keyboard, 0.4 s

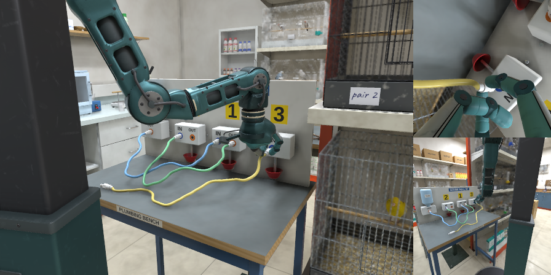R 171 252 818, 37 73 58, 39 -69 62, 22, tips 0 30 107, 12 7 151, -13 7 151. Base. Camera 1236, 0 24 97, 100 2 0

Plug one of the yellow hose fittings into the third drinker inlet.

> d4 r1 w6 x3
